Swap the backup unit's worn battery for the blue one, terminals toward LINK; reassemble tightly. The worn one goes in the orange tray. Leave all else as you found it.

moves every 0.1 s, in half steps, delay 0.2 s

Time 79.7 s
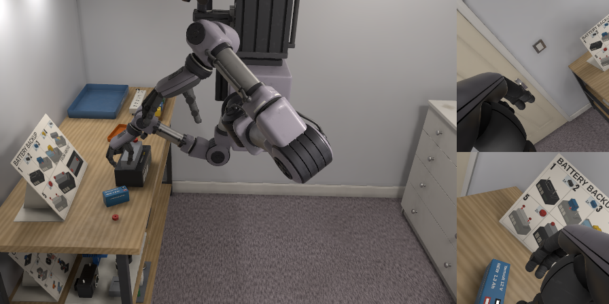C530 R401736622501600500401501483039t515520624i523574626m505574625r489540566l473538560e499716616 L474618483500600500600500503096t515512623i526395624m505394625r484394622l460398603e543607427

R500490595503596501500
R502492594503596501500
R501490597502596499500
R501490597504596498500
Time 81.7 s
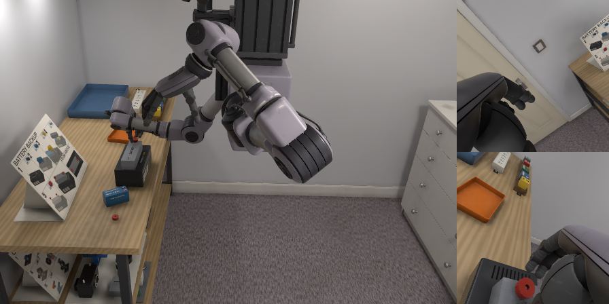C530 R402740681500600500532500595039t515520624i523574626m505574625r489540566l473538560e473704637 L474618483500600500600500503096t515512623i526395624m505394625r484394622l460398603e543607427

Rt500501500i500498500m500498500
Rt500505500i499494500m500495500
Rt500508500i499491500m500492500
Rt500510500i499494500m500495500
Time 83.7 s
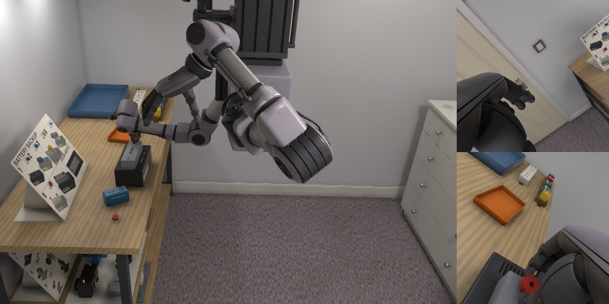C530 R402742681500600500500500600017t515530624i522563625m505561624r488541557l473539552e481708639 L474618483500600500600500503096t515512623i526395624m505394625r484394622l460398603e543607427

R503498501498384501500l500501499
R501500502498386501500
R501500502498382501500t501520493i499487496
R503500501498386501500t501518494i499489496m500494497
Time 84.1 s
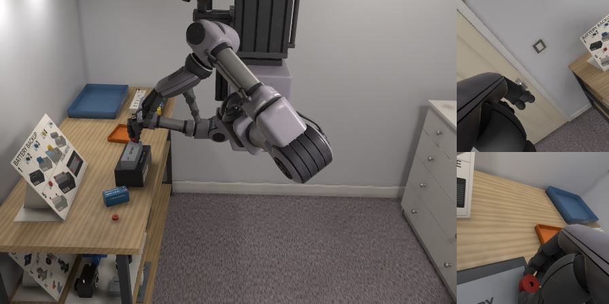C530 R402742681501600501427500569016t515531624i522563626m505561624r488543556l472540551e500708654 L474618483500600500600500503096t515512623i526395624m505394625r484394622l460398603e543607427

R503500501498386501500t501515496i499490497m500495498
R502500504497390499500t501512496i499491497m500496498
R502500504497388499500
R502500504497390499500
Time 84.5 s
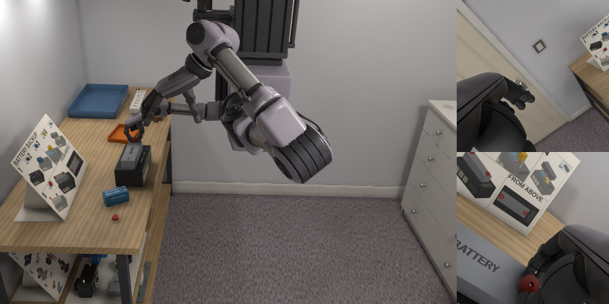C530 R402742681500600501400500493017t515531624i522563626m505561624r488543555l472540551e507696675 L474618483500600500600500503096t515512623i526395624m505394625r484394622l460398603e543607427

R502500504497388499500t500514496i499489497m500495498
R500500504499386498500t501519494i499486496m500492497
R500500504499384498500t501520493i499485495m500491496
R499502503499386498500t500516495i499487496m500492497
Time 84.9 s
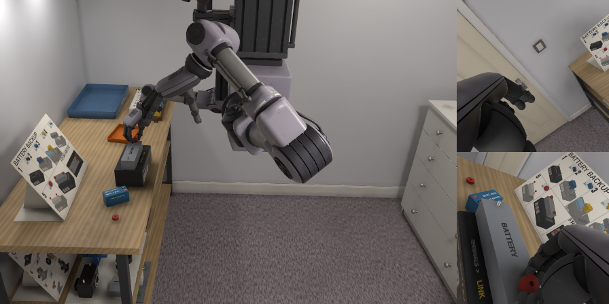C530 R402742681500600501435500424017t516531624i522564626m505562624r488543555l472540551e493689678 L474618483500600500600500503096t515512623i526395624m505394625r484394622l460398603e543607427

R500500500499400498500t500506499i500494499m500497499
R502500499501426497500t500499500i500499500m500501500
R502500499503474497500t500499500i500500499
R503500501503524497500t500499500i500500499
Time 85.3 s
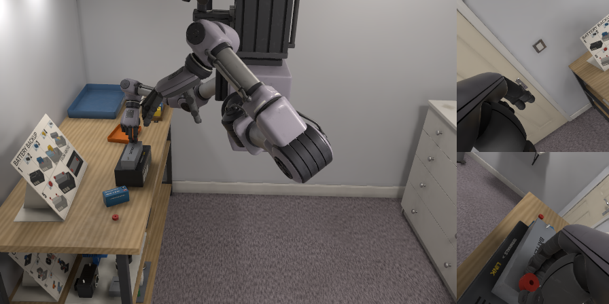C530 R402742681498600499508499400017t516532624i522565626m505562625r488543555l472540551e465682666 L474618483500600500600500503096t515512623i526395624m505394625r484394622l460398603e543607427

R503502503501568497500t499499500i500500499m500501500
R503500503500596500500t500497500i500502500m500502500
R503500501500608500500t499494500i501506500m500506500r500499502l500499502
R504500498498614501500t499494500i501506500m500507500r500499505l500499504
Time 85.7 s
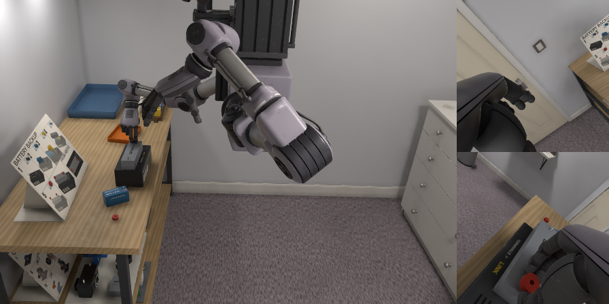C530 R402742682500600501499501400021t516530624i522567626m505564625r488543555l472540551e467684667 L474618483500600500600500503096t515512623i526395624m505394625r484394622l460398603e543607427

R501500497496614502500m500506500r500499506l500499504
R502500495497610503500t500497500i500501500m500502500r500499506l500499505
R500500496497610503500i500499500r500499505l500499504
R500500496499612503500i500498500m500499500r500499504l500499504
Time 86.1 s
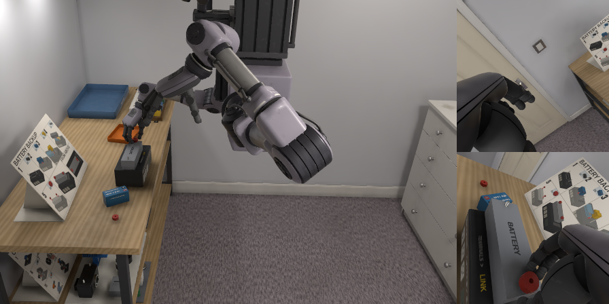C530 R402742682501600502428502430034t515524624i523573626m505572625r488541560l473539554e495689679 L474618483500600500600500503096t515512623i526395624m505394625r484394622l460398603e543607427

R498500496499612503500
R498500496501614502500
R499500498501614502500
R497500499503612501500
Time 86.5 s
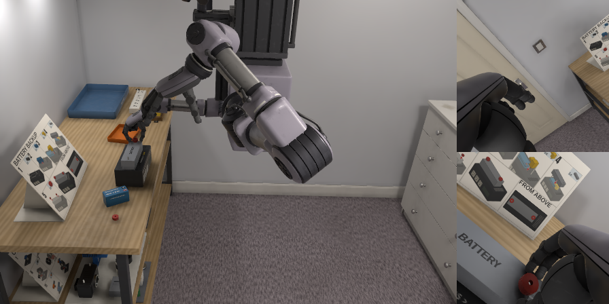C530 R402742681501600500400501501034t515523624i523572626m505572625r489540565l473538559e507696674 L474618483500600500600500503096t515512623i526395624m505394625r484394622l460398603e543607427

R497502499502614499500
R497500499502614499500i500498500
R499500498502612499500t500503500i500495500m500496500
R498500496502612499500t500507500i499494500m500492500
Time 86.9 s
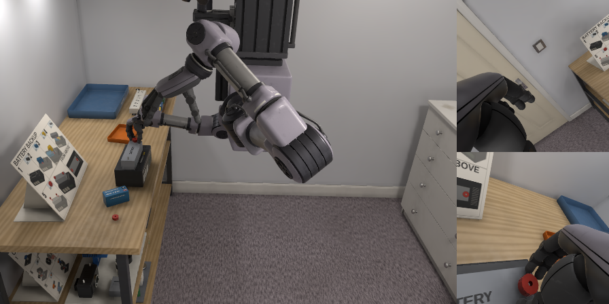C530 R402742681500600499432501573034t515522624i523571626m505572625r489540566l473538559e500708654 L474618483500600500600500503096t515512623i526395624m505394625r484394622l460398603e543607427

R498500496501596497500t500509500i499494500m500495500
R497498499503572497500t500503500i500495500m500495500
R500500500503528497500m500496500
R500500500502478499500t501509497i500495498m500496498r500500499l500500499
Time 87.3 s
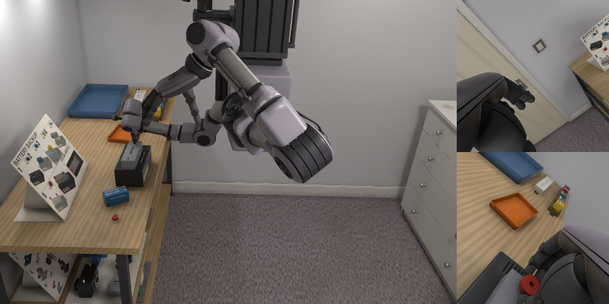C530 R402742681499600499499501600022t515528624i522565626m505565625r489540566l473538559e482708640 L474618483500600500600500503096t515512623i526395624m505394625r484394622l460398603e543607427

R503502501500434500500t503522493i499489496m500491496r500500497l500500497
R502502499500404500500t504533486i499484493m500487493
R501500502500390500500t503531487i499483494r500500497l500500498
R501498502500390500500t503531487i499482494m500488495r500500497l500500498
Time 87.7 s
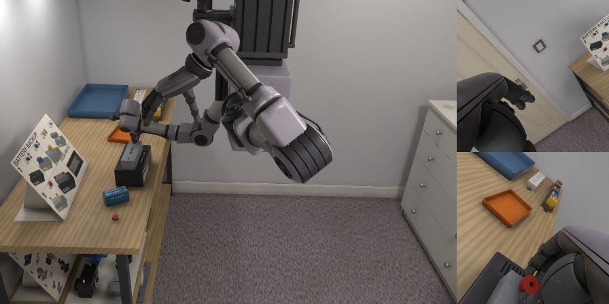C530 R402742681500600500492500600017t515530623i522563625m505561624r489540564l473538558e483708640 L474618483500600500600500503096t515512623i526395624m505394625r484394622l460398603e543607427

R501498502500390500500l500500498
R501498502498388501500t503529488r500500497l500500498
R501500502498388501500t503526490i499485495m500490496l500501498
R501500502498388501500t503521493i499487496m500492497r500501497l500501498
